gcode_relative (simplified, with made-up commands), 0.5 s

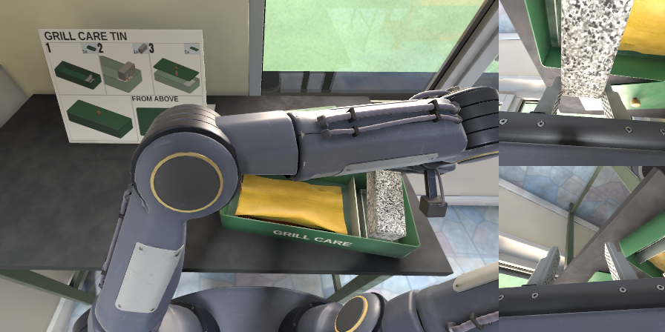R 314 -581 1023, 28 20 -94, -57 82 0, 60. L 347 -279 988, 42 -12 -90, 18 98 -5, 49. Base. Head 0 52. Camera 47 -3 1377, 62 0 -78, 0 -100 0

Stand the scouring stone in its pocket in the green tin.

T2 G91 G1 X29.0 Y-36.9 Z-30.4 A-1.3 B2.1 C-0.3 S39.1
